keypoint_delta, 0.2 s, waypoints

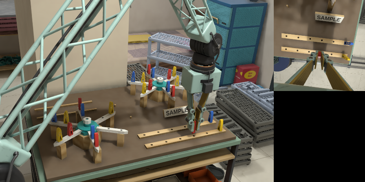R 257 692 1104, 0 100 0, 93 0 36, 11. Base. Camera 1538, 2 45 89, 100 -5 0

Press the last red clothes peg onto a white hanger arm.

R463481502510500503492500491 B500500500
